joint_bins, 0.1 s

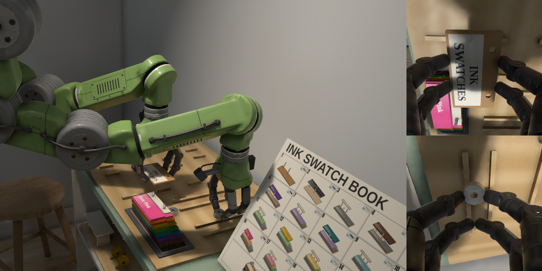R joints 18 -14 73 47 144 131 27, 506 -287 810, 8 18 -98, 0 98 18, 19, tips 18 -17 147, 18 18 147, -18 8 144, -18 -8 143. L joints -40 -6 60 59 120 147 -19, 416 -83 828, 1 0 -100, 100 1 1, 52, tips 18 33 147, 18 -35 146, -18 -35 146, -18 34 146. Torso joints 645. Base. Camera -11 -1059 1368, 46 80 -38, 88 -48 5

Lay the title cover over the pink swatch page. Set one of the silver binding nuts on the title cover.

128 128 128 128 128 128 128 7 128 128 128 128 128 128 128 128 128 128 128 128 119 134 123 127 128 128 137 77 128 128 128 128 128 128 128 128 128 128 128 128 128 128 128 128
